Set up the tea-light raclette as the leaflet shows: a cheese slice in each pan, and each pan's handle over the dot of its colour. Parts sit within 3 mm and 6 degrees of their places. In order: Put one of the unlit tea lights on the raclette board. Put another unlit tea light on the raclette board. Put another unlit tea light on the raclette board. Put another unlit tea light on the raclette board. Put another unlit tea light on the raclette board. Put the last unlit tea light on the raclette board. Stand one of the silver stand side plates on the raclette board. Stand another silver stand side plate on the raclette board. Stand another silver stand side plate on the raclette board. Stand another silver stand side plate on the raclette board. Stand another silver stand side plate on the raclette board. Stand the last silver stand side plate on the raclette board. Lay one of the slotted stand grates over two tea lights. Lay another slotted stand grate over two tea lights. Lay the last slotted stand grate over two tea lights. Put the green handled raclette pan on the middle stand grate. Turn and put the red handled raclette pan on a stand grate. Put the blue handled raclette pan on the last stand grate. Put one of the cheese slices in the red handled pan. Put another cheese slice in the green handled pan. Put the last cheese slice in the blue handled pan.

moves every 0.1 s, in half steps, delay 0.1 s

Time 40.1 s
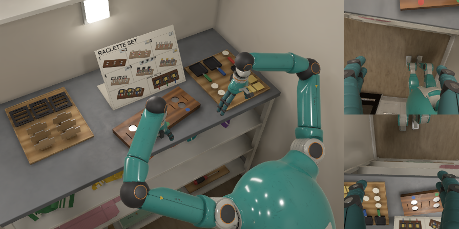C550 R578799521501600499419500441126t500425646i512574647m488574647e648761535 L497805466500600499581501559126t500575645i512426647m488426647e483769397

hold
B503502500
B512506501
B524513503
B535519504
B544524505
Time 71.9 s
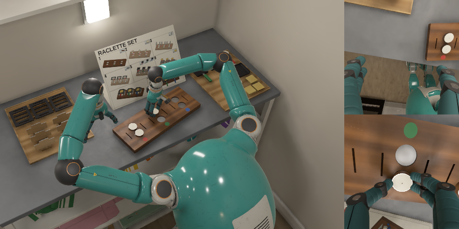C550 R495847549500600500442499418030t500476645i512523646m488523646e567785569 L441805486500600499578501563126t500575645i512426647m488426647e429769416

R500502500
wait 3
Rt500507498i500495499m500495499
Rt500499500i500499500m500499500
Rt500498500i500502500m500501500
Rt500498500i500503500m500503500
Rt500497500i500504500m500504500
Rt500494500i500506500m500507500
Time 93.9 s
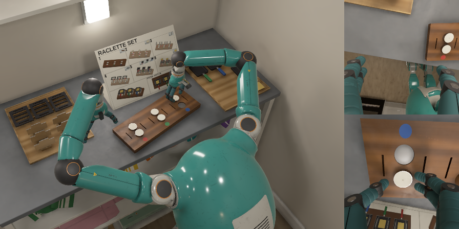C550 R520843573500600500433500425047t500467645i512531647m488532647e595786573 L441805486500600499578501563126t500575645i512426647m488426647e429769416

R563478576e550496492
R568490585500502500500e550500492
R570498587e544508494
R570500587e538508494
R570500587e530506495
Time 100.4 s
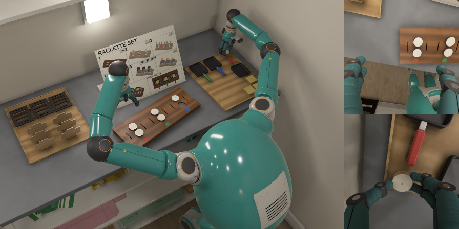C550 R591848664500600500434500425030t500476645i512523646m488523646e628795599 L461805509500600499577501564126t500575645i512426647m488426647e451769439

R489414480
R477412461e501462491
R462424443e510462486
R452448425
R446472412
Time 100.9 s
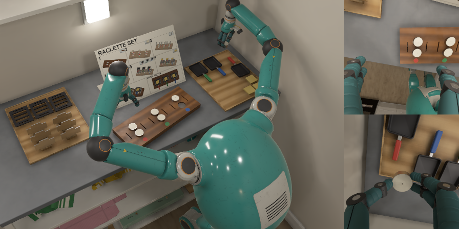C550 R584827654500600501434500425030t500476645i512523646m488523646e629787597 L461805509500600499577501564126t500575645i512426647m488426647e451769439

R443488409
R441496408
R440500406
R440502406e493488498
R440502406
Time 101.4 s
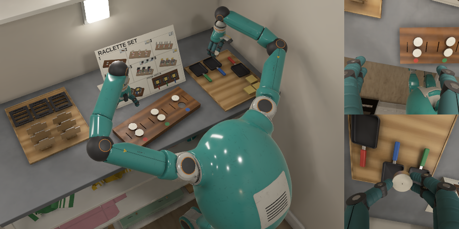C550 R569824629500600501434501425030t500476645i512523646m488523646e633785595 L461805509500600499577501564126t500575645i512426647m488426647e451769439

R440500406
R441500408
R441500410
R441500408e456480502
R441500408
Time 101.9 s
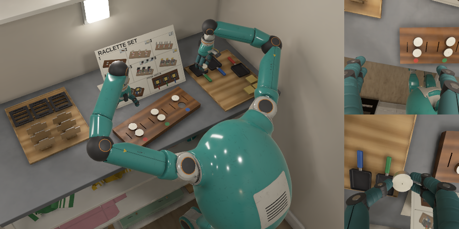C550 R552824603500600501434501425030t500476645i512523646m488523646e626782596 L461805509500600499577501564126t500575645i512426647m488426647e451769439

R442500407498502501500
R442502407
R441506408498500501500
R444514411e430484491
R449530420e436490491
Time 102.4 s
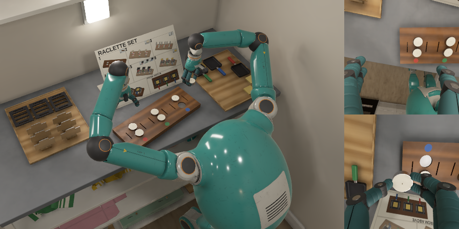C550 R536825578500600500433500426030t500476645i512523646m488523646e610777596 L461805509500600499577501564126t500575645i512426647m488426647e451769439

R457546432e441502494
R470556453
R483556474
R492548490
R499536496
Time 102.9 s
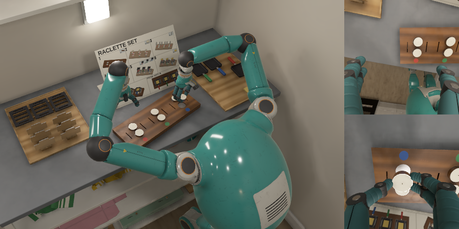C550 R527838564500600500433500426030t500476645i512523646m488523646e596778595 L461805509500600499577501564126t500575645i512426647m488426647e451769439

R500520500
hold
hold
hold
R502512499
R501526497
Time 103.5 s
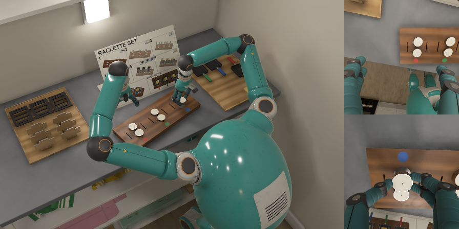C550 R527842564500600500433500426030t500476645i512523646m488523646e595781596 L461805509500600499577501564126t500575645i512426647m488426647e451769439

R501524497
R500512500
R500506500
R500504500
R500504500
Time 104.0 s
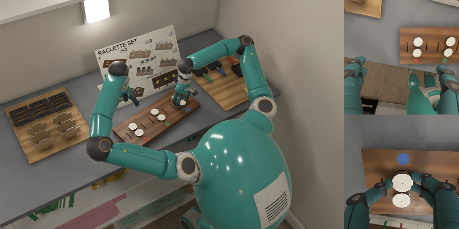C550 R527847564500600500433500426030t500476645i512523646m488523646e595783596 L461805509500600499577501564126t500575645i512426647m488426647e451769439

hold
hold
hold
R502492499
R502486499
R500488500
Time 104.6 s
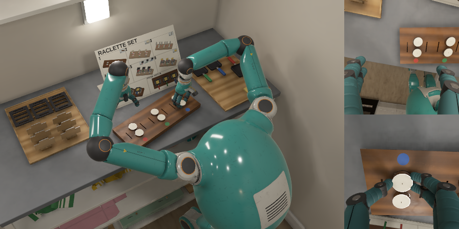C550 R528846564500600500433500426030t500476645i512523646m488523646e595783596 L461805509500600499577501564126t500575645i512426647m488426647e451769439

hold
hold
hold
R498502501
R497504499
R497508499e499494498
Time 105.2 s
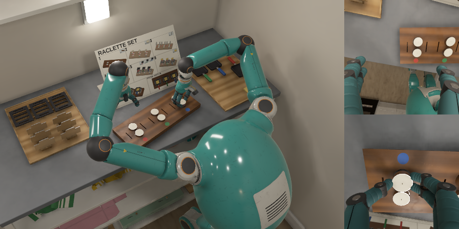C550 R527845564500600500433500426030t500476645i512523646m488523646e595782596 L461805509500600499577501564126t500575645i512426647m488426647e451769439

R500508500e499496498
R500506500
R500504500
R500504500
hold
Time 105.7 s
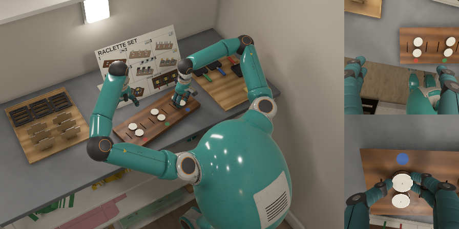C550 R527847564500600500433500426030t500476645i512523646m488523646e594782596 L461805509500600499577501564126t500575645i512426647m488426647e451769439

hold
hold
Rt500506498i500495499m500495499 L478506503500490500500t500492500i500509500m500509500
Rt500500501i500499500m500499500 L457512503500480500500t500488500i500512500m500512500
Rt500498500i500502500m500502500 L447514505500470500500t500489500i500511500m500511500
R500496500t500498500i500503500m500503500 L447512505500464500500t500491500i500511500m500511500
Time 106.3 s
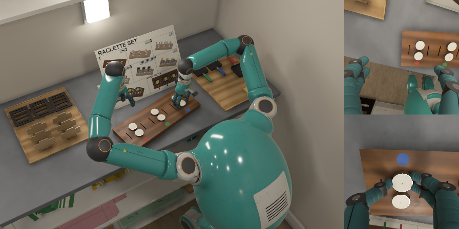C550 R527847564500600500433500426031t500475645i512524646m488523647e594782596 L457806510500600499572501569117t500568646i512434647m488434647e451770439

R500478500t500497499i500504500m500504500 L449512506500462500500t500493500i500511500m500511500
R500454500t500495500i500506500m500506500 L449514506500462500500t500494500i500511500m500511500
R503426501t500495500 L449514504500462500500t500494500i500511500m500511500
R503408503m500504500 L449512504501462502500t500493500i500511500m500511500e499500503
R506398506t500498500 L451512505501462502500t500493500i500511500m500511500e499500504
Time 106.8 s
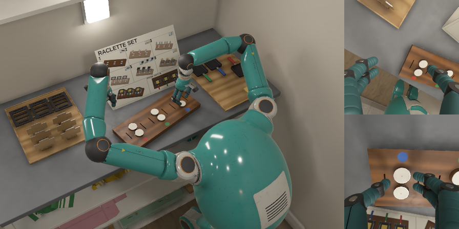C550 R527838564500600500433500426043t500470645i512530646m488530647e595779595 L442810511501600499543501590089t500556646i512450647m488450647e449773440

R510392511 L449512506501462502500t500492500i500511500m500511500e499502509
R516394518 L449514506500462500500t500491500i500512500m500512500e497504511
R523396524 L449512506500462500500t500491500i500512500m500512500
R535404535 L449514504501462502500t500491500i500512500m500512500
R547418548e539480491 L449514504501462502500t500490500i500513500m500513500
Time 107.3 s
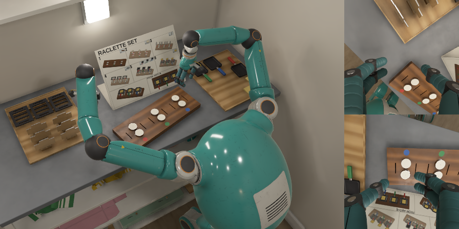C550 R531809568500600500433499426046t500468645i512531646m488531647e600768591 L429813512501600499508501600060t500544646i512467647m488467647e449773443

R558444561e552492498 L449512506500462500500t500489500i500513500m500513500
R568468574e561508507 L449512506500462500500t500488499i500506499m500506499
R575488581e566516510 L449512506501462502500t500487499i500506499m500506499
R575498581e566520508 L449512506501462502500t500487500
R574500579e560520504 L449514504501464502500t500498500i500502500m500502500
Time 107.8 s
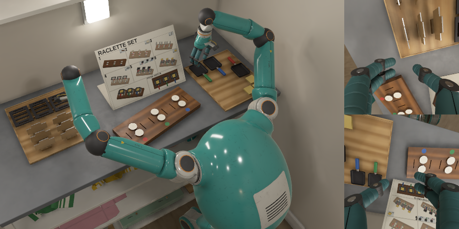C550 R548795585500600499433499426046t500468645i512531646m488531647e615768591 L414817514500600500472500596029t500527646i512481646m488481646e448774449

R571500576e558514498 L449514506501466502500t500491496i500510497m500510497
R564500567e550504492 L455512504500474500500t500497499i500499500m500499500
R555500560e542498488 L465508503500484500500t500489497i500505498m500505498
R543500547e530498490 L482504502t500501502i500496502m500496502
R533500536e522496491 L494502500501498502500t500500501i500501500m500501500
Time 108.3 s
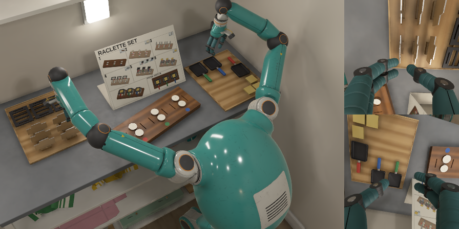C550 R566795605500600499433499426046t500468645i512531646m488531647e630771590 L402820515501600500447501585013t500517644i512487645m488487645e448777458

R519500519e511496494 Lt500493497i500507498m500507498
Re502500499 Lt500501501i500498501m500498501
hold
hold
Lt500502501
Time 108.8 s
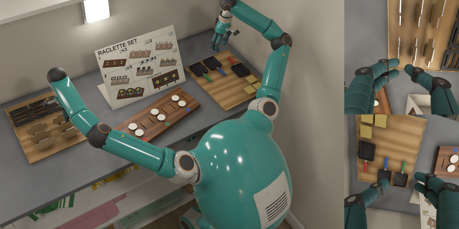C550 R570795610500600499433499426046t500468645i512531646m488531647e633771589 L401820515500600500446500584012t500515645i512487646m488487646e448777458

hold
L501512497
L500534494
L501548489
L501552489499502498500
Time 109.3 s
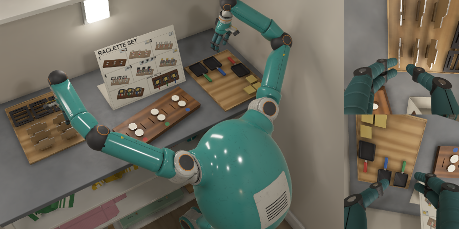C550 R570795610500600500433500426046t500468645i512531646m488531647e633771589 L402825514500600500446500584016t500517645i512484647m488484647e447778456

L501546491
L501534496
L500528500
L500530500
L500530500
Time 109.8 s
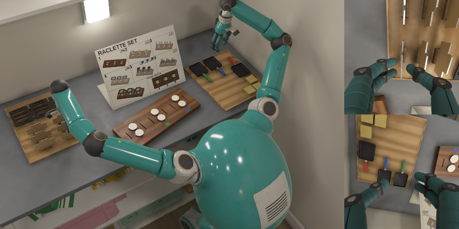C550 R570795610500600500433499426046t500468645i512531646m488531647e633771589 L402836512500600500447501585016t500517645i512484647m488484647e445782452

L500524500
L500516500
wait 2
L500500500
hold
Lt500495500i500505500m500505500
hold
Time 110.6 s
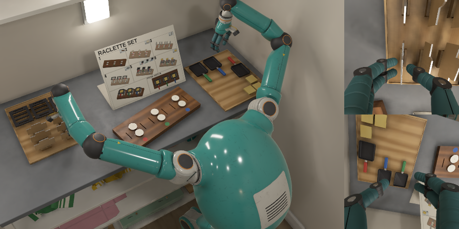C550 R570795610500600500433500426046t500468645i512531646m488531647e633771589 L402840512500600500447501585016t500517645i512484647m488484647e444784451

Lt500495500i500506500m500506500
Lt500495500i500506500m500506500
Lt500495500i500506500m500506500
Lt500495500i500506500m500506500
Lt500496498i500504498m500504498
